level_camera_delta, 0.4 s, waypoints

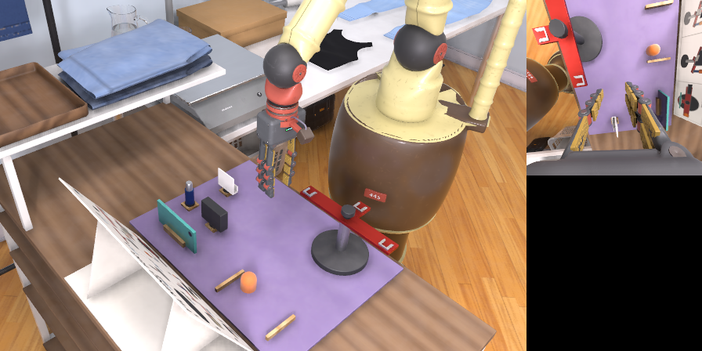R 68 730 896, 1 100 -1, -80 1 -60, 46. Camera 1741, 3 62 78, 100 -5 0

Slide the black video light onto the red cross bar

R385516529500489501500
